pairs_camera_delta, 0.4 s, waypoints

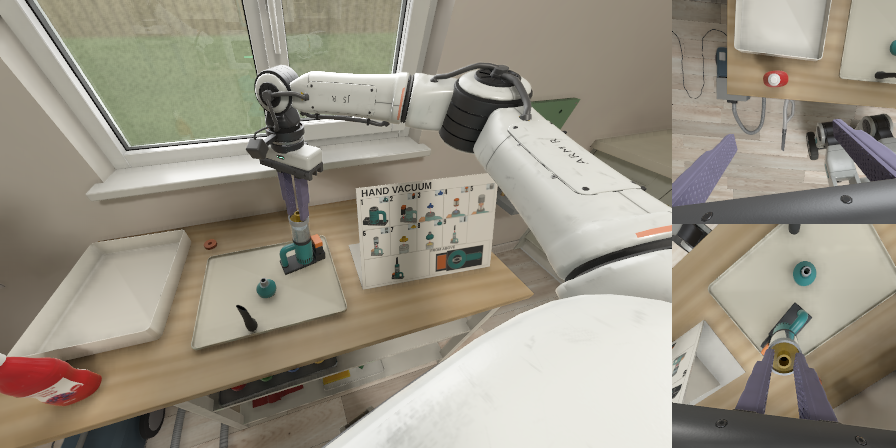R -92 -30 542, 0 73 68, -86 -35 38, 27. L -455 116 166, 0 73 68, 88 -32 35, 128. Base. Head -28 43. Camera 1207, 0 -73 -68

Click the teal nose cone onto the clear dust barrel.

R: position x=-1 y=-8 z=-8 rotation rx=+0.0 ry=+0.0 rz=+0.1 grip=+6
